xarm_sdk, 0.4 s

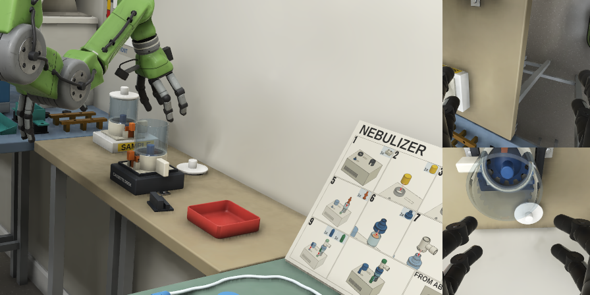R 537 -53 181, 37 -5 -93, 14 99 1, 80, tips 19 -49 146, 18 48 146, -18 48 146, -18 -48 147. L 363 145 122, 42 -8 -91, -90 5 -42, 126, tips 18 74 147, 18 -74 147, -18 -74 147, -18 74 147. Base. Camera -558 -1338 579, 68 68 -28, 72 -69 9
right.set_servo_cartesian([537.3, -52.5, 181.1, 179.6, 22.2, 171.7])
right.set_gripper_position(542)
right.move_thumb(18.8, -48.5, 146.5)
right.move_index(18.4, 47.9, 146.3)
right.move_middle(-18.4, 48.1, 146.3)
right.move_ring(-18.4, -48.1, 146.8)
left.set_servo_cartesian([362.6, 145.5, 121.7, -155.0, -2.9, -94.6])
left.set_gripper_position(850)
left.move_thumb(18.4, 74.0, 146.6)
left.move_index(18.4, -74.0, 146.6)
left.move_middle(-18.4, -74.0, 146.6)
left.move_ring(-18.4, 74.1, 146.5)
base.move(0.0, 0.0, 0.0)

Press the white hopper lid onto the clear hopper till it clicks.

right.set_servo_cartesian([595.8, -38.4, 183.4, 179.8, 22.5, 167.0])
right.set_gripper_position(335)
right.move_thumb(18.8, -31.6, 146.6)
right.move_index(18.4, 31.2, 146.3)
right.move_middle(-18.4, 31.5, 146.3)
right.move_ring(-18.4, -32.1, 146.9)
left.set_servo_cartesian([362.8, 145.6, 121.6, -154.9, -2.9, -94.6])
left.move_index(18.4, -74.1, 146.5)
left.move_middle(-18.4, -74.1, 146.5)
base.move(0.0, 0.1, 0.0)
